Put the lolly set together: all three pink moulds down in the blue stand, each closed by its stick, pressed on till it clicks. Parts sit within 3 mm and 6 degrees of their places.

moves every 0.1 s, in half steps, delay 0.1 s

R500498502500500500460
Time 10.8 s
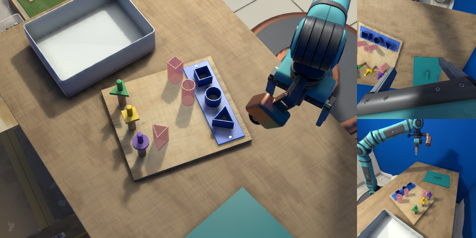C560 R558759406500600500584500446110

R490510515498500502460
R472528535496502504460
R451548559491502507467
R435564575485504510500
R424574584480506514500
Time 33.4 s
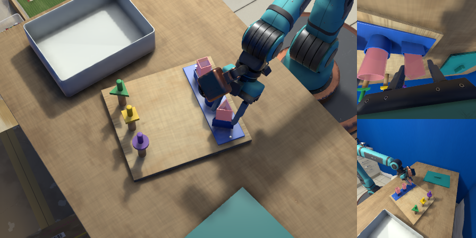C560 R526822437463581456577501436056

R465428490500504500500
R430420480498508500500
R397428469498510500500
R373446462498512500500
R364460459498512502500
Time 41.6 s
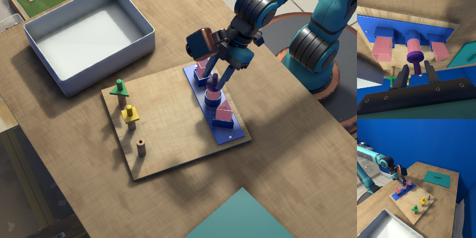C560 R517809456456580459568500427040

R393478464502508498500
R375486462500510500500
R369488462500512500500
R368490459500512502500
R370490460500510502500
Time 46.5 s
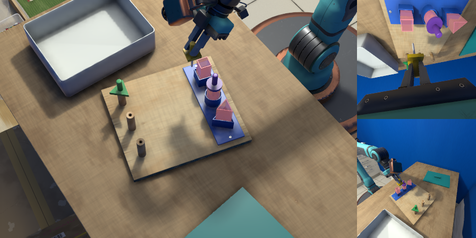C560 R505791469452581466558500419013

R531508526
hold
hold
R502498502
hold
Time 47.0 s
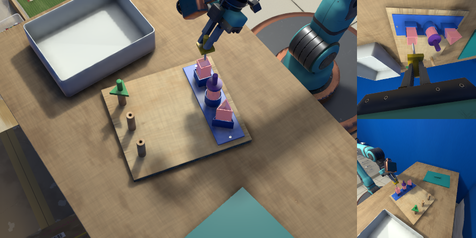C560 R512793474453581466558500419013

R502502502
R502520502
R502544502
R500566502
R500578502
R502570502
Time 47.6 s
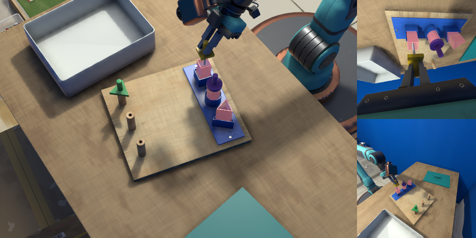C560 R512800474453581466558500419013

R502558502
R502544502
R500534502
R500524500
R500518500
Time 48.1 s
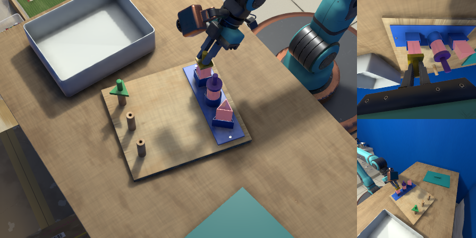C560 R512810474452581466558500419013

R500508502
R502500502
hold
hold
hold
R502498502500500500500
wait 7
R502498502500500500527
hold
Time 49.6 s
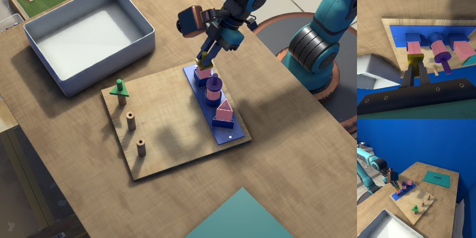C560 R512811474452581466558500419013

hold
hold
R496494500
R480482496
R457470489
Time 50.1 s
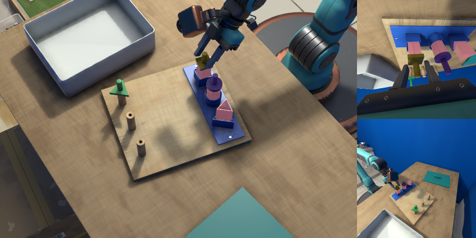C560 R512811475452581466558500419040

R424468482500498500500
R394474472500496500500
R375482468500494500500
R367488465500494500500
R365490467500494500500
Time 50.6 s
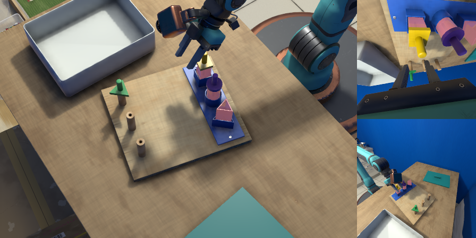C560 R497806470453581465560500420040

R367490467500494502500
R373492468500494502500
R387492469
R406494476500496502500
R430494482
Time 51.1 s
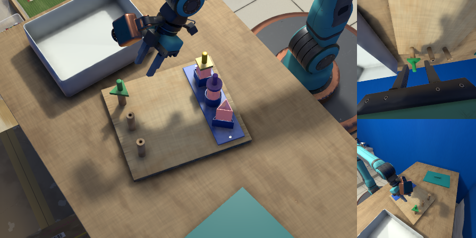C560 R470805464455581464563500422040

R459494489
hold
hold
hold
R500500500
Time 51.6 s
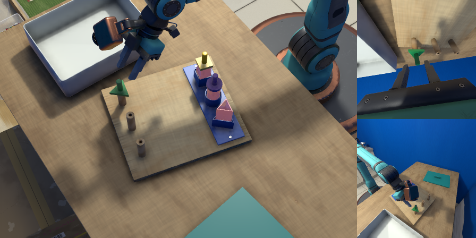C560 R461804461455581463564500423040

R491518491
R480536482
R475550475
R473550475498500500500
R478542479
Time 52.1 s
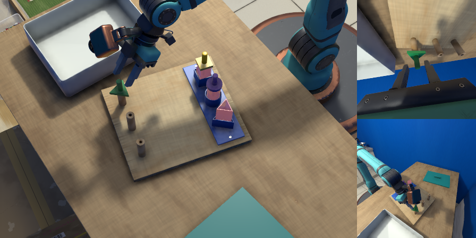C560 R458810458455581463564500423040

R484530484
hold
hold
hold
R502498500
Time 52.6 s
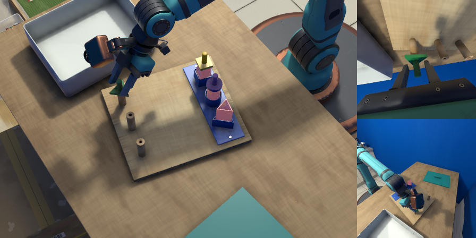C560 R455816456455581462564500423040

hold
hold
R502496500500500500460
hold
hold
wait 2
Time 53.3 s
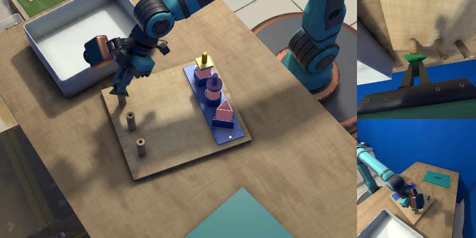C560 R455816456455581462564499423013

hold
R504482500
R504452500
R504416500
R504388502
R510372499
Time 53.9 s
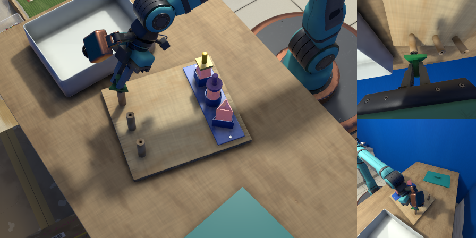C560 R455808456455581462564500423013

R523368496
R549384489
R582414483
R611446476
R628476472
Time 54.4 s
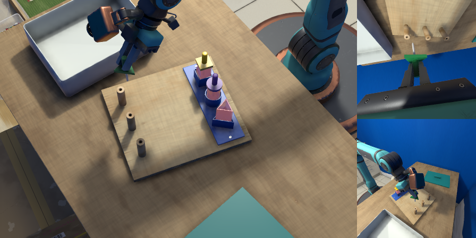C560 R463786454455581462564500423013

R636496471
R638510471
R638516471
R636518471
R636520469
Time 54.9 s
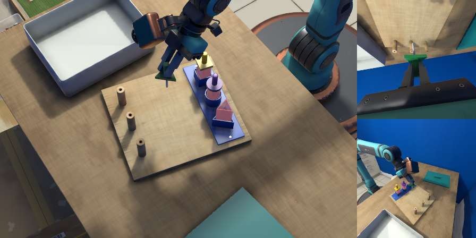C560 R489786448454581463563500423013

R636522471
R632522470
R624520473
R607516478
R586512483
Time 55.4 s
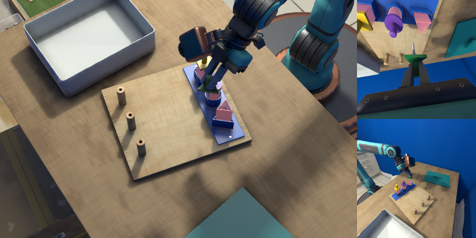C560 R515791441454581463563500423013

R562508489
hold
hold
R506498501500500500500
hold
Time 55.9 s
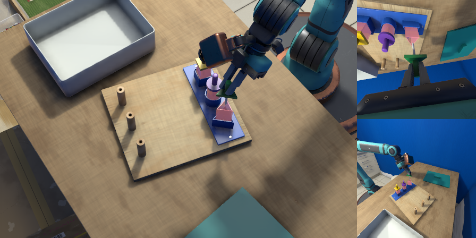C560 R525793439455581462564500423013

hold
R502522502
R500546504
R500570504
R500578502500498500500
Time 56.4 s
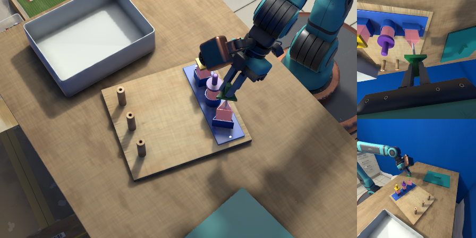C560 R525797439455581462564500423013

R502570502
R502556502
R502542502
R500532500
R500524500
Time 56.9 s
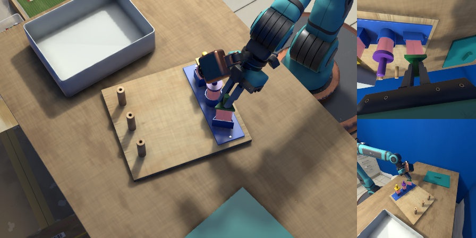C560 R525809439455581462564500423013

R500516500
R502504502
R502500502
R502498502
hold
hold
R502498502500500500537
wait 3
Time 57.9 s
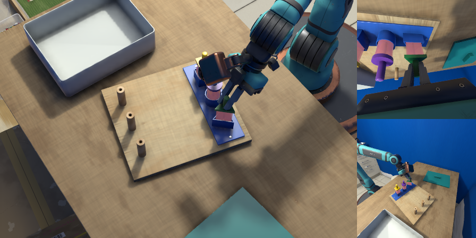C560 R525811439455581462564500423013

hold
hold
hold
hold
R502494502
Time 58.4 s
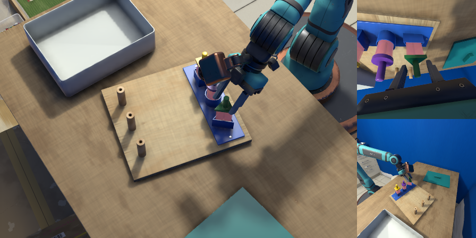C560 R525811439455581462564500423050

R504472502
R507444507
R518416516
R531400528
R542398537
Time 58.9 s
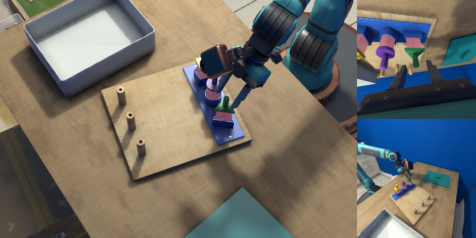C560 R527802440455581462564500423050

R550406542
R548422541
R540438535
R528460523
hold
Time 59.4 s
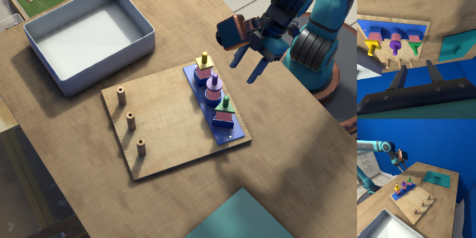C560 R535786448455581462564500423050

hold
hold
hold
hold
hold
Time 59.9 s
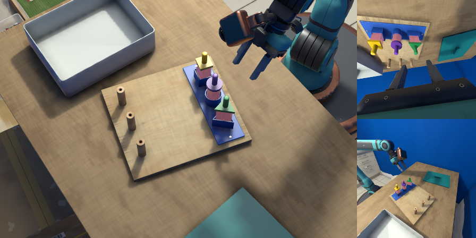C560 R536785449455581462564500423050

hold
hold
hold
hold
hold
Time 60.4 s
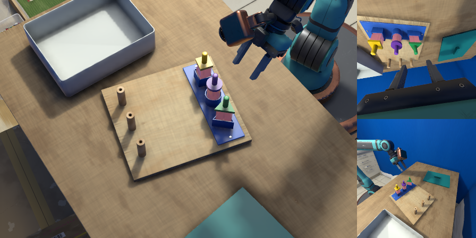C560 R536785449455581462564500423050

done
